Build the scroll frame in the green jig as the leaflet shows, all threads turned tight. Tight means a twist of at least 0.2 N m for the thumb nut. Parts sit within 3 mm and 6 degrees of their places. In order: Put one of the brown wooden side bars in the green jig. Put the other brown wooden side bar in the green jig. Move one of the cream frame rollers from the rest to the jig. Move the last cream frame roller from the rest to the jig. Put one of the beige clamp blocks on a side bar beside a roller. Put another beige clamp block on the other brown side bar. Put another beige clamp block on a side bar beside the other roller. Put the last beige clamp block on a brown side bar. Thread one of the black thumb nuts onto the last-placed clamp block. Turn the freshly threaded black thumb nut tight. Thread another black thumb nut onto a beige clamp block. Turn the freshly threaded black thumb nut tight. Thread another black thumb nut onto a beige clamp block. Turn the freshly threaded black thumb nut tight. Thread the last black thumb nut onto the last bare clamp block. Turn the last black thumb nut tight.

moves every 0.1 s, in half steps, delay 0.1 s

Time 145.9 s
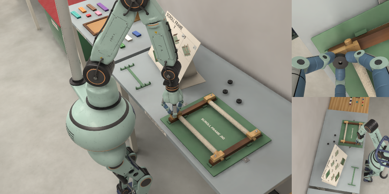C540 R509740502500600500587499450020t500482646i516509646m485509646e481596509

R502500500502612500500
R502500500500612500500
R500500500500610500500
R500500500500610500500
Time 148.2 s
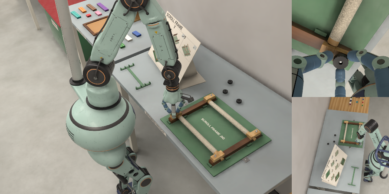C540 R509740502500600500417500445029t500477646i519511646m480511646e481596509

R500498500500390500500
R500498500500388500500
R500498500500388500500
R500500500500390500500
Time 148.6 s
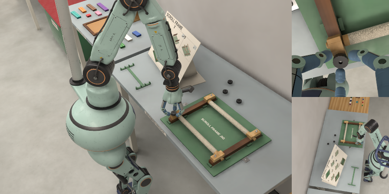C540 R509740502500600500484500401032t500476646i521512646m479512646e481596509

R500500500500390500500
R500500500500388500500
R500500500500388500500
R500500500500390500500
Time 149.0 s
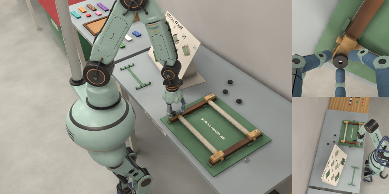C540 R509740502501600500561500421032t500476646i521512646m479512646e481596508

R500500500500388500500
R500500500498390500500
R500500500498390500500
R502500500500390502500
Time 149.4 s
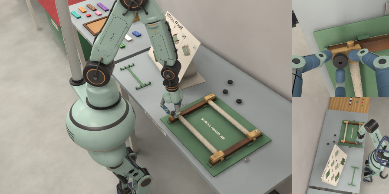C540 R509740502501600500600499492032t500476646i521512646m479512646e481596508

R502500500500390502500
R500500500500390500500
R498500500500390500500
R498500500500390500500
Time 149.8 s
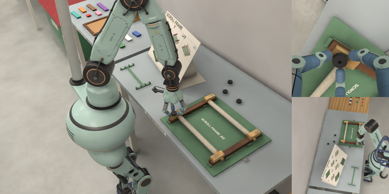C540 R509740502500600500573500568032t500476646i521512646m479512646e481596508

R500500500500392500500
R500500500498390500500
R500500500498388500500
R500500500500390500500
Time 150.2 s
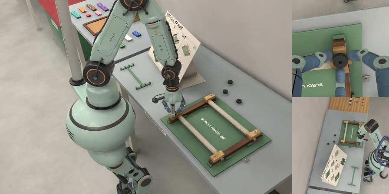C540 R509740502500600500501500600032t500476646i521512646m479512646e481596509

R500502500500390500500
R500502500500388500500t500503499i495497498m504498498
R500502500500396500500t500499500i500500501m499500500
R500502500500436500500t500504499i495497498m505497498
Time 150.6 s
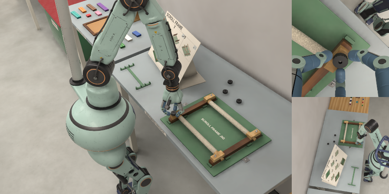C540 R509740502500600500427500568029t500477646i519511646m481511645e481596508

R500500500t500508497i491495496m509495496
Rt500511496i486492493m514492494
R500500500500500500500t500499501i499500500m499501501
Rt500496502i504502502m495503503
Rt500495502i505503502
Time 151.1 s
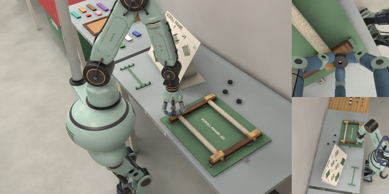C540 R509740502500600500416500554021t500481645i516509645m484509644e481596508

Rt500499501i500500501m499501501
Rt500507497i491495496m509495496
Rt500514494i483490491m517490491
Rt500504501i501500501m504498501
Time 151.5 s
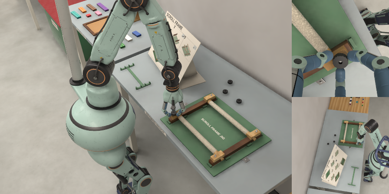C540 R509740502500600500416500554025t500479646i518510646m482510646e481596508

Rt500501500i497498499m502499500
Rt500507497i489494495m510495495
Rt500513493i481489489m517490489
Rt500514493i481489489m517490489
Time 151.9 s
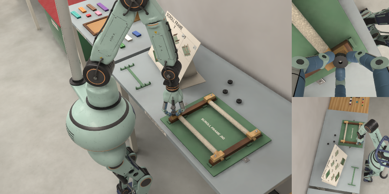C540 R509740502500600500416500554021t500481646i516510646m484509646e481596508

R500500500500506500500m517491490
R500500500500542500500t500513494
R500500500500582500500
R500500500500600500500
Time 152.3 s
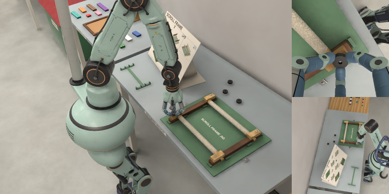C540 R509740502500600500423500564019t500482645i516509645m485509645e481596508

R500500500500600500500
R500500500500602500500
R500500500500602500500
R500500500500604500500
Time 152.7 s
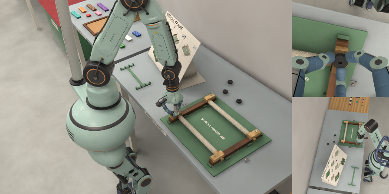C540 R509740502500600500487500599019t500482645i516508645m485509645e481596508

R500500500500604500500
R500500500500602500500
R500500500500604500500
R500500500502602500500
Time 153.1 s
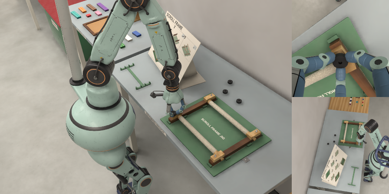C540 R509740502500600500560500580019t500482645i516508645m486509645e481596509

R500500500502604498500
R500500500500602498500i481492490m515490491
R500500500500602500500
R500500500500604500500
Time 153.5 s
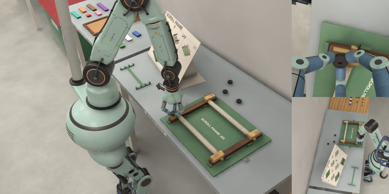C540 R509740502501600500599499516019t500482645i516508645m486509645e481596508

R500500500500598500500
R500498500500582500500
R502500500500564500500
R502500500500554500500
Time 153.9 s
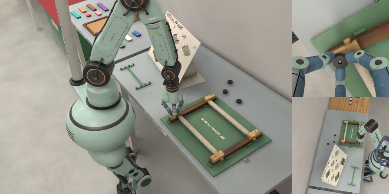C540 R509740502500600500586500449019t500482645i516509645m485509645e481596509

R500500500500550500500
R500500500500550498500
R500500500500550498500
R502498500500552500500
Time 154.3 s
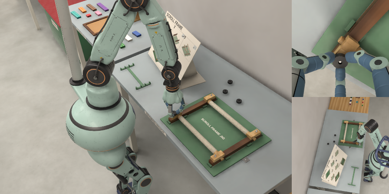C540 R509740502500600500560500420019t500482645i515509645m485509645e481596508

R502498500500552500500
R502500500500552500500
R502500500500552500500
R502500500500550500500
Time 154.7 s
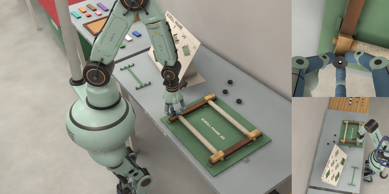C540 R509740502500600500525500403019t500482645i516508645m486509645e481596509

R502500500500550500500i481493490m514488491
R502500500500552500500
R502500500500550498500i480495490m513486491
R502500500500538498500
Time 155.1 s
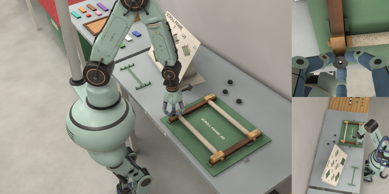C540 R509740502500600500487500401019t500482645i517507645m486511645e481596508

R502500500500524500500m513484491
R502500500500520500500i479496489m512484490
R500500500500500500500
hold
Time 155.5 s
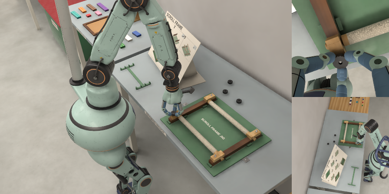C540 R509740502500600500466500406019t500482645i517507645m486511645e481596508

Ri478497489m512483490
hold
hold
R502500500500504500500
R502500500500512500500i479498490
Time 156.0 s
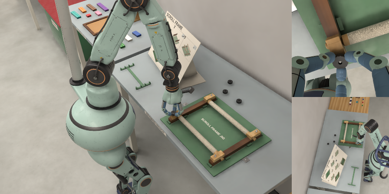C540 R509740502500600500470500405019t500482645i516507645m486510645e481596508

R500500500500522500500
R500500500500528500500
R502500500500528500500i478498490m512482490
R502500500500528500500
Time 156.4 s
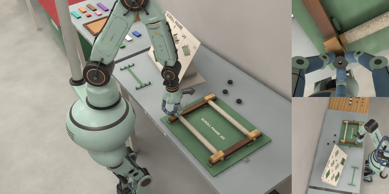C540 R509740502500600500455500411019t500482645i516507645m486510645e481596508

R500500500500498500500
Rt501513494i478499490
hold
hold
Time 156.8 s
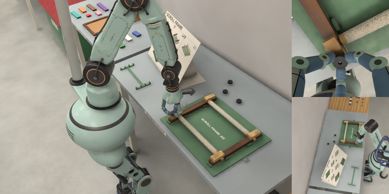C540 R509740502500600500455500411019t500482645i515508645m485510645e481596508

hold
Rt501511495i481498491m511485491
Rt500505498i492499497m505494497
Rt500499500i501500500m499500500
Rt500497500i502502500m498501500
Rt500496500i503503500m496501500
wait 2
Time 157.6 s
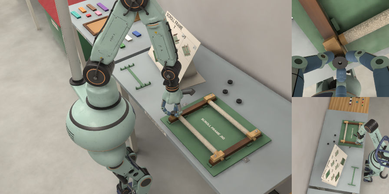C540 R509740502500600500454500411025t500479646i518509646m483512645e481596508

Rt500498500i502502500m498501500
Rt500498501i502502501m497501501
Rt500498501i502502501
Ri502501501
Rt500499500
Rm499500500
R500498500
R500484500
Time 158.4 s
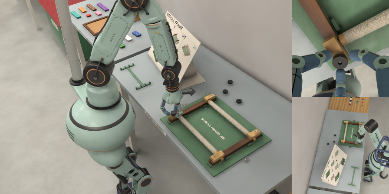C540 R509740502500600500454500411034t500475646i522512647m479513646e481596508

R500464500500502500500t500497500i503502500m497502500
R509450506500500500500
R520446516500496500500
R543452534500478500500
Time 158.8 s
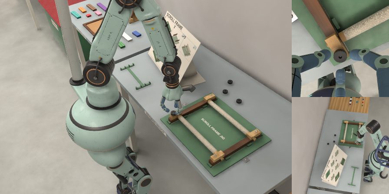C540 R510734502500600500454500411038t500472646i524514647m476514646e475593509

R566460552500456500500
R582476565500438502500
R589488573500428500500
R587498570502422500500
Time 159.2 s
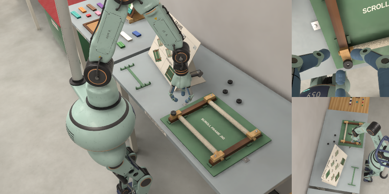C540 R522725512500600499481499402041t500472646i525514647m475514646e473592514

R584506568502420500500
R580512563500420500500
R577512560500420498500
R575510560502420498500
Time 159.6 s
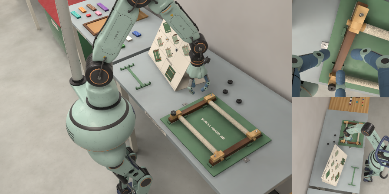C540 R541726527499600499540499408041t500472646i525514647m475515646e484599520

R575508560502420498500
R575508560502420500500
R577508560500420500500
R580510563500420498500
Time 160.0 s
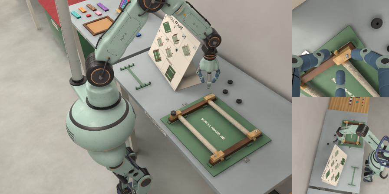C540 R557728540499600500585500447041t500472646i525514647m475515646e494608526

R580512563502420498500
R584518566502420498500
R587526568500424498500
R580536565500434498500
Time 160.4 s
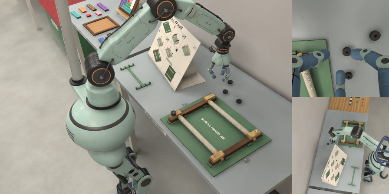C540 R575730554499600500600501504041t500472646i525514647m475515646e505622533

R568542555500448498500
R547544535500470498500
R525544519
R513530508
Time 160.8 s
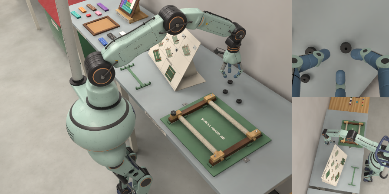C540 R589739566499600499591501541041t500472646i525514647m475515646e514642539

hold
hold
hold
R500512502t500503500i498499500m502498500
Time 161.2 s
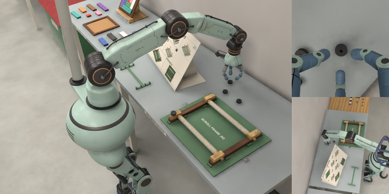C540 R591743567500600500591500542041t500472646i525514647m475515646e516646540

R497526504502498500500t500503499i496498499m503498499
R497532504t500502500i498499500m502499500
R498528502t500503499i496497499m504498499
R500524502t500499500i501500500m499501500
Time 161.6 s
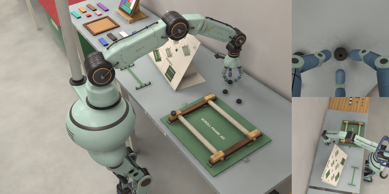C540 R590747568500600501590500543036t500474646i522513646m477513646e516648540

R500516500t500502499i496498498m503498499
R500508500t500499501i501501501m499500501
R500504500i501501501
Rt500503501i498499501m502499501
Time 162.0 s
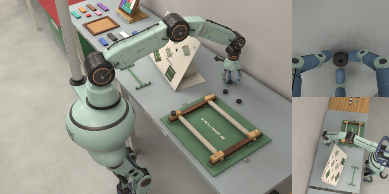C540 R590750568500600501590500543032t500475646i520512645m479512646e517651541

R500500500t500504500i496498500m504498500
Rt500505500i496497500
Rt500505500i496497500m504498500
Rt500505500i496498500m504498500
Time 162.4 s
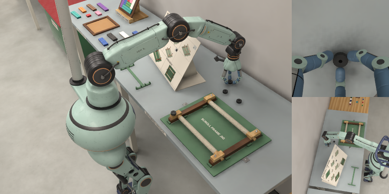C540 R590751568500600501590500543027t500478646i518511647m481511646e517651541

Rt500502499i497499499m502499499
Rt500503498i495497497m505497497
hold
Rt500504499i495496498m505497498
